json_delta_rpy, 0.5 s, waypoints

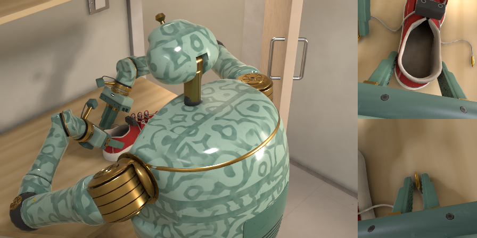R 586 -157 20, 5 59 -81, 100 -8 0, 16. L 464 -81 60, -5 -74 -67, -100 6 0, 63. Base. Camera -557 746 1041, 55 -61 -57, -75 -66 -1

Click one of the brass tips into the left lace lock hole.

{"right": {"position": {"x": -0.8, "y": -8.4, "z": -3.4}, "rotation": {"roll": 15.8, "pitch": -1.5, "yaw": -0.3}}, "left": {"position": {"x": 0.0, "y": -0.2, "z": 0.0}, "grip": 0.49}, "base": {"forward": 0.0, "left": -0.1, "turn_left": 0.0}}
